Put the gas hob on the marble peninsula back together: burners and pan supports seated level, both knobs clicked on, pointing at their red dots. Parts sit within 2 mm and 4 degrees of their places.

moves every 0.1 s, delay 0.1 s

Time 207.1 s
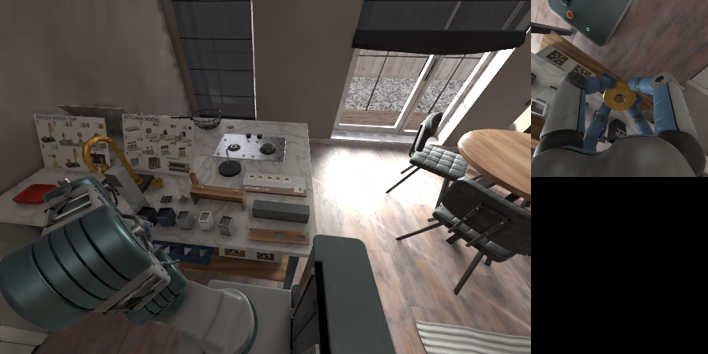C544 R397645317500600500403500526048t500468657i532500657m500535657r465500657e451555271 E417543

Ri467501483m497465482r535501482 B445500501
Ri467501483m497465482r535501482 B449500500
Ri467501483m497465482r535501482 B453500500
Ri467501483m497465482r535501482 B457500501
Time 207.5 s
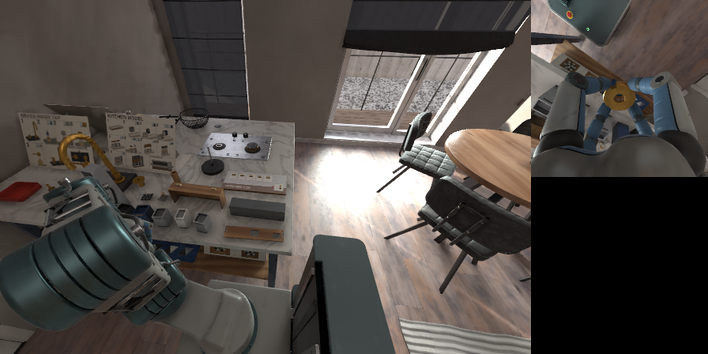C544 R397645317500600500403500526048t500468657i532500657m500535657r465500657e450555271 E417543

Rt500522490i467501483m497465482r535501482 B461500501
Ri468501483m497465482r535501482 B466500500
Ri468501483m497465482r535501482 B471500500
Ri468501483m497465482r535501482 B476500500
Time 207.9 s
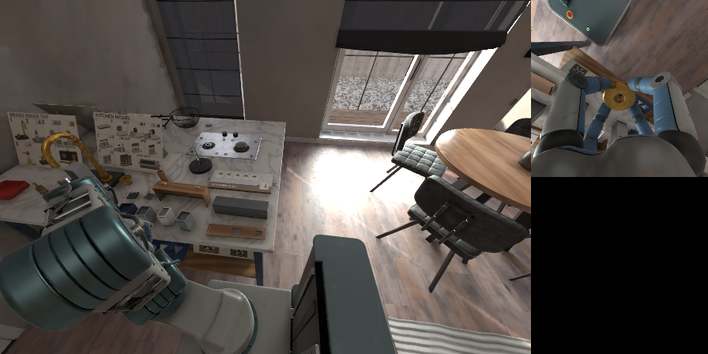C544 R397645317500600500403500526048t500468657i532500657m500535657r465500657e447555271 E417543

Ri468501483m497465482r535501482 B481500500
Ri468501483m497465482r535501482 B487500500
Ri468501483m497465482r535501482 B492500500
Ri468501483m497465482r535501482
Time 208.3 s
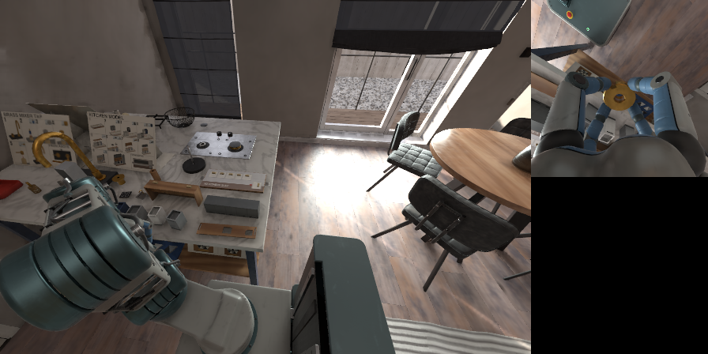C544 R397645317500600500403500526048t500468657i532500657m500535657r465500657e448555271 E417543

Ri468501483m497465482r535501482
Ri468501483m496465481r535501482
Ri468501483m496465481r535501482
Ri468501483m496465482r535501482
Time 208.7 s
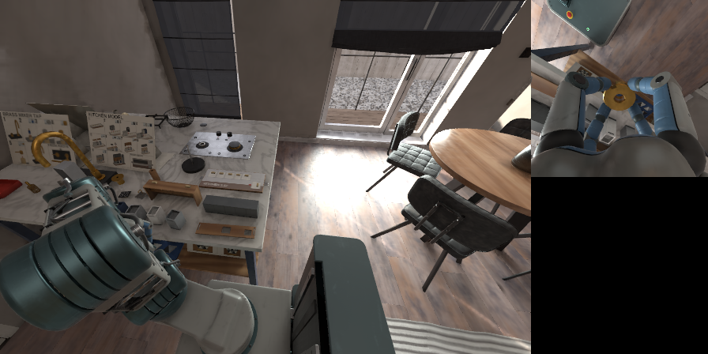C544 R398645317500600500403500526048t500468657i532500657m500534657r465500657e448555271 E417543

Ri468501483m496465482r535501482
Ri468501483m496465482r535501482
Ri468501483m496465482r535501482
Ri468501483m496465482r535501482
Ri468501483m496465482r535501482
Ri468501483m496465482r535501482
Ri468501483m496465482r535501482 B499500502
Ri468501483m496465482r535501482 B497500506
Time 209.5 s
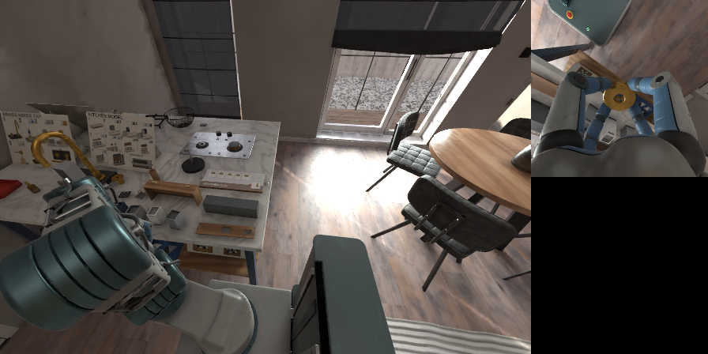C544 R398645317500600500403500526048t500468657i532500657m500534657r465500657e448555271 E417543

Ri468501483m496465482r535501482 B495500513
Ri468501483m496465482r535501481 B492500520
Ri468501483m496465482r536501481 B489500527
Ri468501483m496465482r535501482 B487500534
